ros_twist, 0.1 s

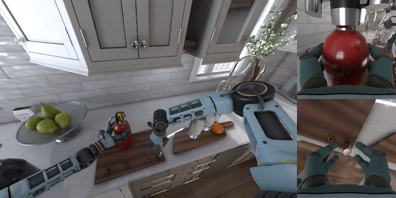R 409 -152 114, 0 0 -100, 38 -92 0, 40, tips 18 -28 131, 19 28 131, -19 29 131, -19 -28 131. L 545 30 163, 57 -82 0, -82 -57 0, 88, tips 19 50 132, 19 -55 131, -19 -58 131, -19 53 132. Base. Camera 138 -22 663, 78 -21 -60, -26 -97 0

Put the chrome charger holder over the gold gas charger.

right_twist: {linear: {x: 0.001, y: 0.001, z: -0.074}, angular: {x: 0.00, y: 0.00, z: 0.00}}
right_gripper: {position: 0.040}
right_thumb: {thumb_x: 0.000, thumb_y: 0.000, thumb_z: 0.000}
right_index: {index_x: 0.000, index_y: 0.000, index_z: 0.000}
right_middle: {middle_x: 0.000, middle_y: 0.000, middle_z: 0.000}
right_ring: {ring_x: 0.000, ring_y: 0.000, ring_z: 0.000}
left_twist: {linear: {x: 0.000, y: 0.000, z: 0.000}, angular: {x: 0.00, y: 0.00, z: 0.00}}
left_gripper: {position: 0.074}
left_thumb: {thumb_x: 0.000, thumb_y: 0.000, thumb_z: 0.000}
left_index: {index_x: 0.000, index_y: 0.000, index_z: 0.000}
left_middle: {middle_x: 0.000, middle_y: 0.000, middle_z: 0.000}
left_ring: {ring_x: 0.000, ring_y: 0.000, ring_z: 0.000}
cmd_vel: {linear: {x: 0.000, y: 0.000}, angular: {z: 0.00}}
